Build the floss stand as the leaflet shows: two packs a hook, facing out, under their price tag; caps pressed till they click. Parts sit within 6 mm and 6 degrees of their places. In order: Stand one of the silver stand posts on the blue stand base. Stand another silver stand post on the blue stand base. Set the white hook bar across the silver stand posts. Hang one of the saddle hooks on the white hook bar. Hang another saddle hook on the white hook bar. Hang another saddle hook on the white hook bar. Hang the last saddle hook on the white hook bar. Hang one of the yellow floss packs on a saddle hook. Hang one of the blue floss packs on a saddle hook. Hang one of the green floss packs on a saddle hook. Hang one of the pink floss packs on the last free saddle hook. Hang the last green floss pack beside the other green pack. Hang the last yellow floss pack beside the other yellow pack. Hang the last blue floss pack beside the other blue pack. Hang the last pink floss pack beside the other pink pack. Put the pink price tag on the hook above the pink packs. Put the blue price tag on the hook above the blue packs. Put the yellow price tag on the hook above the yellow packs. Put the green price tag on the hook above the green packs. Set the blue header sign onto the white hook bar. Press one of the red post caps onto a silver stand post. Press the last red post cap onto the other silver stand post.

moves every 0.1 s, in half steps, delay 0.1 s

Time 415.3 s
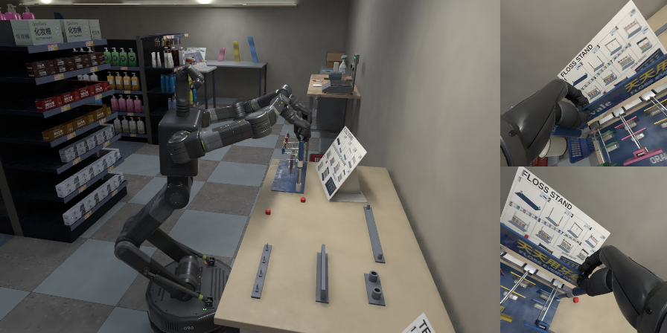C524 R566640648509600498598491480000t515538624i523553625m506553625r490543556l478542551e509600579 L578640706509600499402509520000t515461624i523446625m506447625r490457556l478458551e483627737

Rt500499500i500501500m500501500 Lt500502500i500499500
Rt500498500i500502500m500502500 L498498499t500502500i500498500m500498500
Rt500498500i500503500m500503500 Lt500502500i500497500m500498500
Rt500494500i500507500m500507500r500499501l500499501 Lt500505500i500494500m500493500r500501501l500501501
Rt500492500i500509500m500509500r500497503 Lt500508500i500492500m500491500r500502504
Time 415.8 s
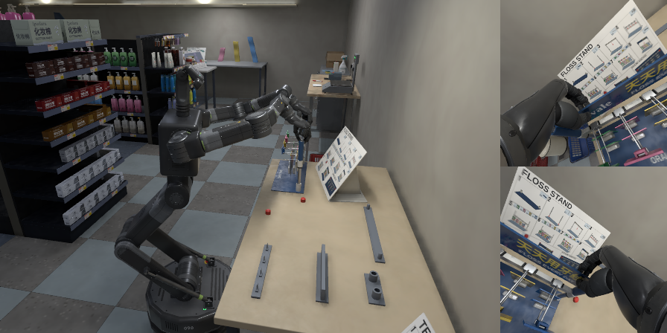C524 R566640648508600498598491480006t515535624i524556625m506556625r490543556l478542551e509600579 L578640706509600499402509520006t515464625i523443625m506444626r490457556l478458551e483627737

Rr500498506l501498505 Lr500501504l501502505
Rl501499504 Lr500501507l501501504
Ri500502500 Li500498500l501502504
Rr500500502l500500502 Lr500501505l501501503
R497492497t500501500r500500502 L497494497r500500502
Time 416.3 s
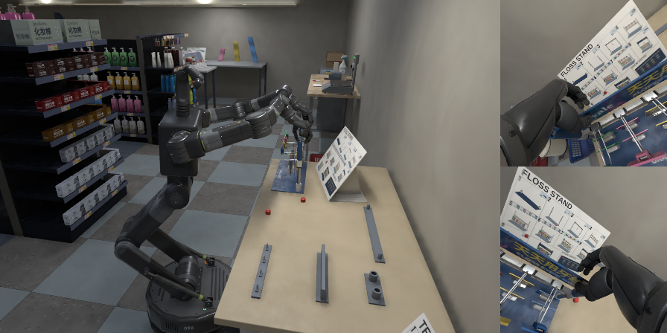C524 R566640648509600498598491480021t515528624i524564625m506565625r490541562l478540555e509600579 L578640706509600499402509520021t515472625i523436625m506435626r490459564l479461556e483627737

R496470499l500500502 L496476499t500499500r500500502l500500502
R493442496501498498500t500497500i500504500m500505500r500500502 L494456498
R492418488500492500500t500491500i500510500m500510500r500500502l501500502 L493436496l500500501
R492410472499482502500t500490500m500510500e487458474 L490430497l500500501
R496436445499464504500r500500501e494474428 L493434496
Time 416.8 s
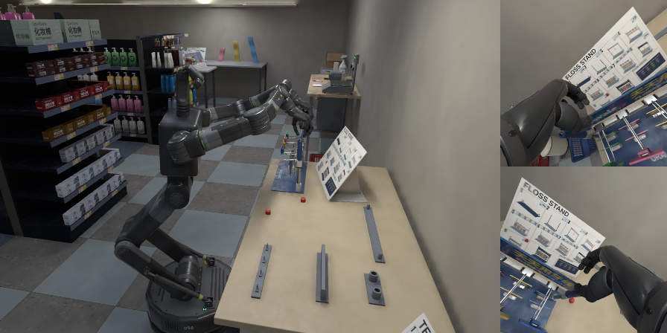C524 R565628647509600498598491484033t515523624i524571625m506571625r490540565l478539558e508596578 L577631706509600499402509520021t515471625i523435625m506435626r490460566l479461559e484623736

R502472419499448504500l500500501 L493448496
R506500404499438507500i500501500 L495470496
R508510405499436507500
R504538416499442507500
R501572429499450504500
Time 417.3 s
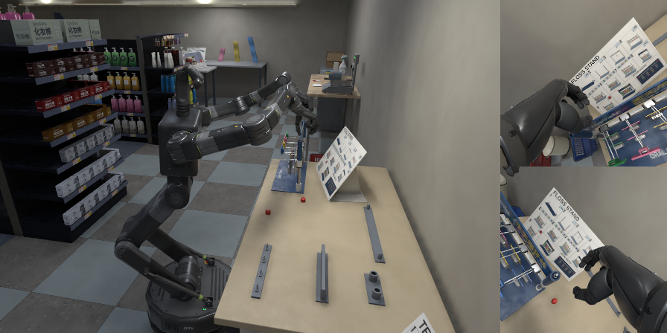C524 R567624627504600500595496531042t515518624i524575625m506575625r490540566l478539559e507597553 L576622706509600499402509520020t515471625i523435625m506435626r490460566l478461559e486618734

R502604447499464504500e493566430 L497498500
R501620464500476503500
R499626479499486502500
R498630483500488500500
R498628483502490501500
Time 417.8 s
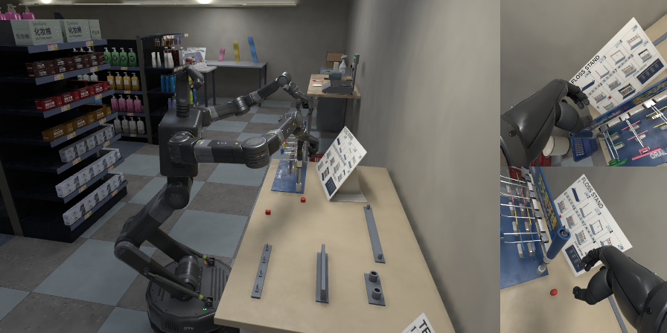C524 R567652617501600500584499554042t515518624i524575625m506575625r490540566l478539559e506614537 L576623706509600499402509520020t515471625i523435625m506435626r490460566l478461559e486618734

R498628483502490501500e492562481
R498626483499490502500e493556489
R500618484500490500500e494554495
R500596487500494500500
R498568490500496500500
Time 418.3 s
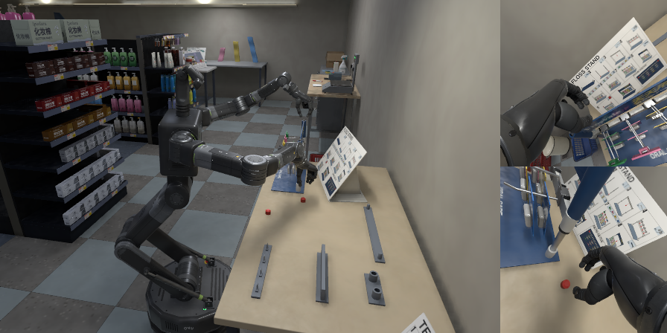C524 R567684613500600500579500561042t515518624i524575625m506575625r490540566l478539559e504630533 L576623706509600499402509520020t515471625i523435625m506435626r490460566l478461559e486618734

R497534495
hold
hold
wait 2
R500498500
hold
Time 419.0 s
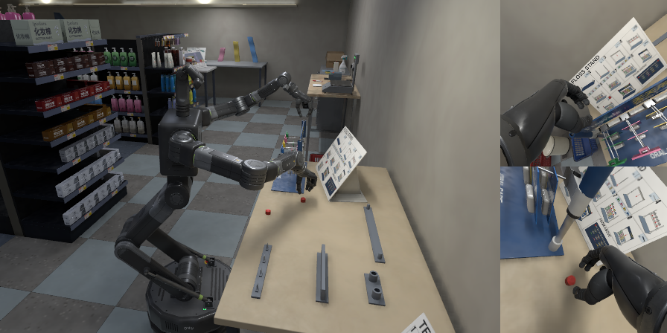C524 R567691612500600500578500562042t515518624i524575625m506575625r490540566l478539559e503634532 L576623706509600499402509520020t515471625i523435625m506435626r490460566l478461559e486618734

R499498502
hold
hold
hold
R497516500
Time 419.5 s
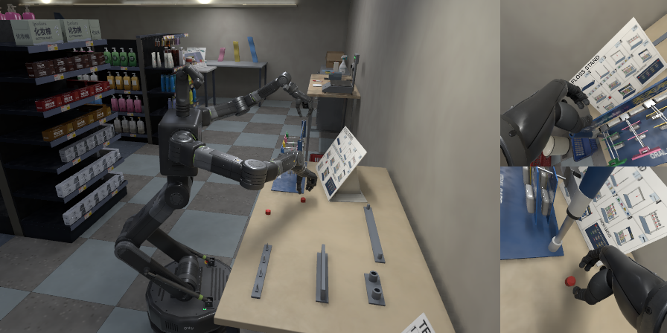C524 R568691612500600500578500562042t515518624i524575625m506575625r490540566l478539559e504634533 L576623706509600499402509520020t515471625i523435625m506435626r490460566l478461559e486618734

R497534500
R496542499500498500500
R497536500
R497534500
R497530500
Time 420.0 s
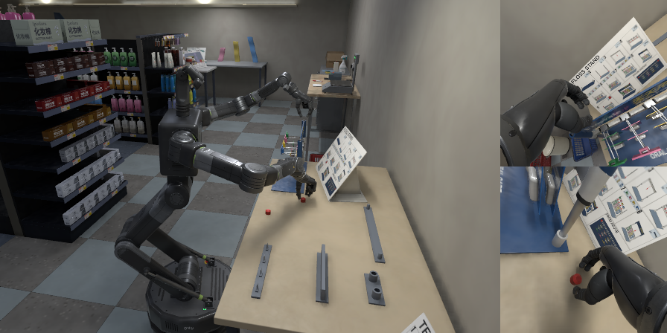C524 R567699613500600500578500563042t515518624i524575625m506575625r490540566l478539559e503638534 L576623706509600499402509520020t515471625i523435625m506435626r490460566l478461559e486618734

R498518499
hold
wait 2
Rt500504500i500496500m500496500
hold
Ri500496500m500496500
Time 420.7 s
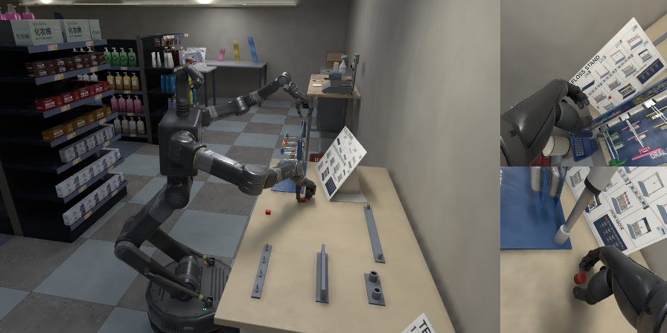C524 R567703613500600500578500563041t515519624i524575625m506575625r490540566l478539559e503641534 L576623706509600499402509520020t515471625i523435625m506435626r490460566l478461559e486618734

Rt500503500i500496500m500496500
Ri500496500m500496500
Rt500503500i500496500m500496500
Rt500503500i500496500m500496500
Ri500496500m500496500
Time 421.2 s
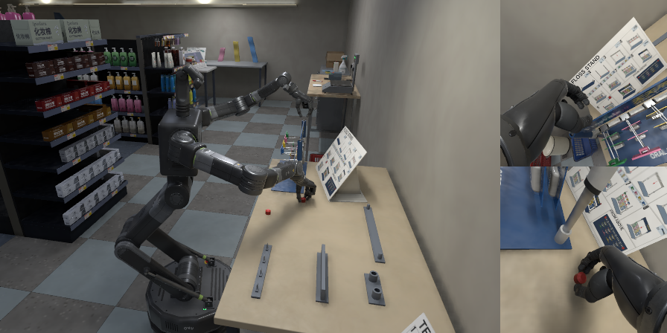C524 R567703613500600500578500563028t515524624i524567625m506567625r490540566l478539559e503641534 L576623706509600499402509520020t515471625i523435625m506435626r490460566l478461559e486618734

Rt500503500i500496500m500496500
Rt500503500i500496500m500496500
Rt500503500i500496500m500496500
Rt500499500i500495500m500496500
Ri500499500m500499500
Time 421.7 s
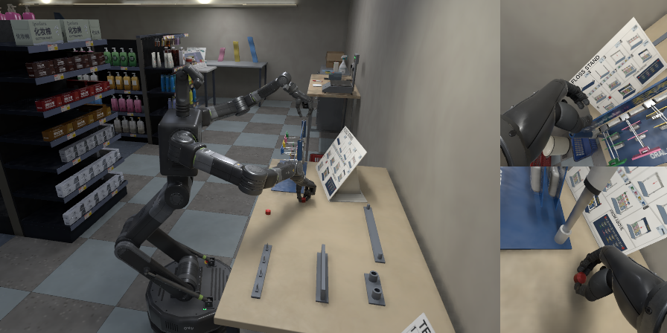C524 R567703613500600500578500563020t515527624i524562625m506562625r490540566l478539559e503641534 L576623706509600499402509520020t515471625i523435625m506435626r490460566l478461559e486618734

Rt500509499i499497499m500497499r500500499l501500499
Rt502519495i499495498m500494497r500500497l501500497
Rt502525493i498491497m499491496
Rt502522492i498490496m499490495r500500497
Rt502522493i498488496m499488495r500500497l501500498
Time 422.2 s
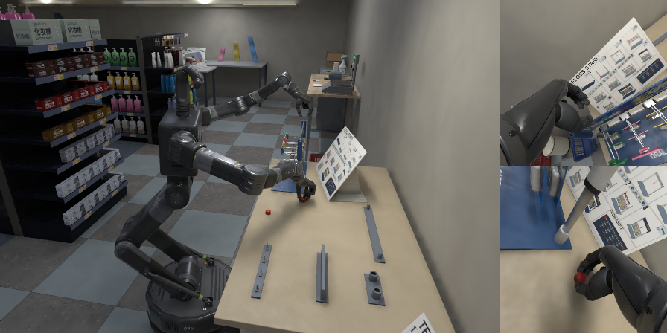C524 R567703613500600500578500563017t516529624i523561625m506561625r490540563l479539557e503641534 L576623706509600499402509520020t515471625i523435625m506435626r490460566l478461559e486618734

Rl501501498
Rm500489496r500500497l500500498
Rr500501497l500500498
R498494499
R498472499r500501497l500501498
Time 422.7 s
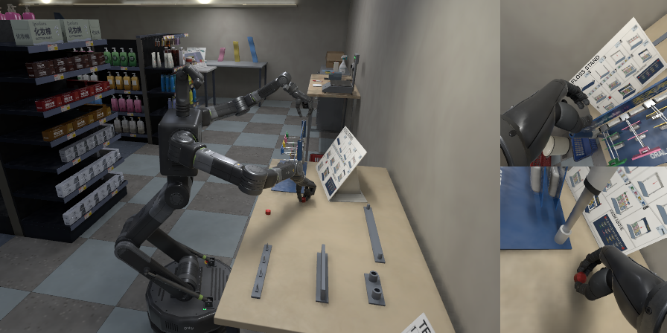C524 R567703613500600500578500563016t515529624i524560625m506561625r490541559l479540554e503641534 L576623706509600499402509520020t515471625i523435625m506435626r490460566l478461559e486618734

R498442499e504470493
R497406500e505452491
R497382503r500501499l500501499e505442494
R498366506500498500500e507438501
R495366509500496500500e508438506
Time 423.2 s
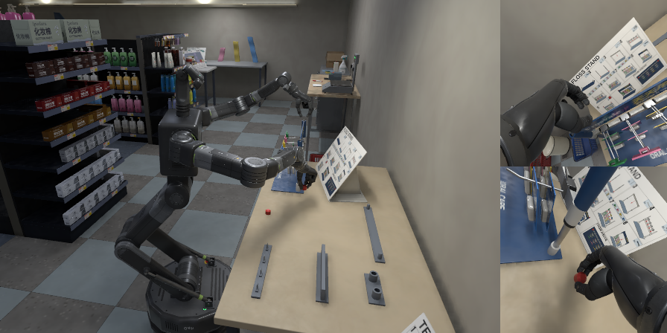C524 R567683613500600500578500563017t515529624i524560625m506561625r490542557l478541552e504632533 L576622706509600499402509520020t515471625i523435625m506435626r490460566l478461559e486618734

R497364510500494500500e507438511
R496362512e507438516
R497364510500496500500e506438521
R496364512500494500500e507436529
R496364515500494500500e505438532
